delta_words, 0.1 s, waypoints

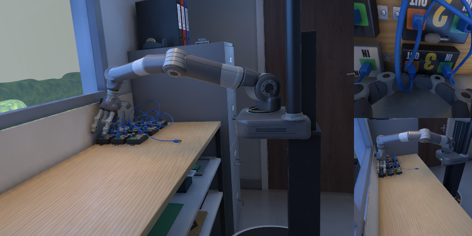R -383 319 1493, -24 97 -1, -26 -7 -96, 5, tips 0 -17 159, 30 107 170, 0 12 161, -30 107 170. Base. Camera 378, -2 19 98, 100 9 0

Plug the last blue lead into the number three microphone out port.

R down 12 tipaway 0 close 5t500524482i500498501m500462467r500494504 B500500500
